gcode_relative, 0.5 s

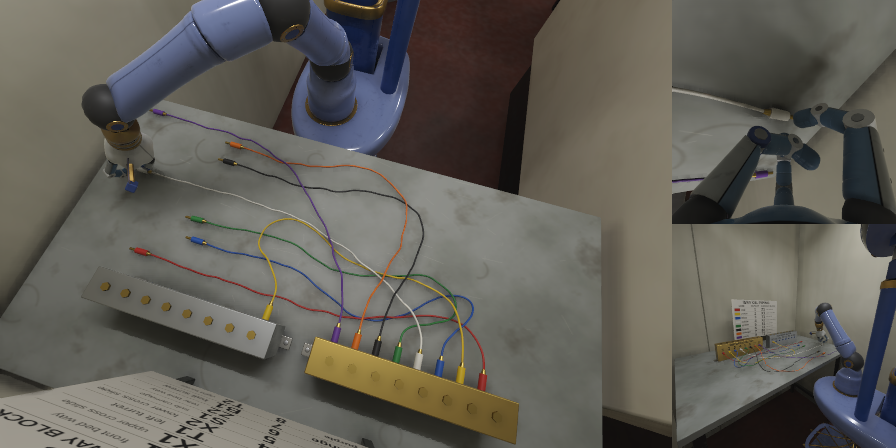R 469 -357 27, 1 -38 -93, 0 -93 38, 29, tips 0 28 102, 17 10 132, -17 10 133. Base. Camera 701 199 676, -34 -9 -94, -30 96 2

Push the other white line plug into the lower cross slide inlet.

G91 G1 X-3.2 Y9.3 Z-8.0 A0.4 B0.3 C0.5 S29.7
M100 (thumb) 0.0 -0.4 -2.4
